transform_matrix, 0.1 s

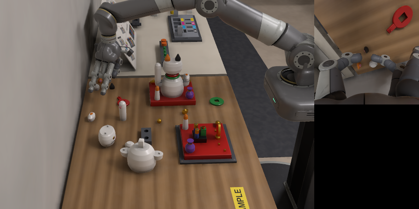R 778 -161 44, 1 1 -100, 42 91 1, 23, tips 0 -24 157, 30 124 157, 0 22 160, -30 116 165. Base. Camera 647 1365 904, -3 -84 -54, -100 4 0
matrix: -0.907 0.420 0.007 0.778 0.420 0.907 0.010 -0.161 -0.002 0.012 -1.000 0.044; gripper: 0.023; thumb: 0.000 -0.024 0.157; index: 0.030 0.124 0.157; middle: 0.000 0.022 0.160; ring: -0.030 0.116 0.165
base: 0.000 0.000 0.000

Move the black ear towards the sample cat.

matrix: -0.908 0.420 0.007 0.778 0.420 0.908 0.010 -0.161 -0.002 0.012 -1.000 0.042; thumb: 0.000 -0.024 0.158; ring: -0.030 0.121 0.160
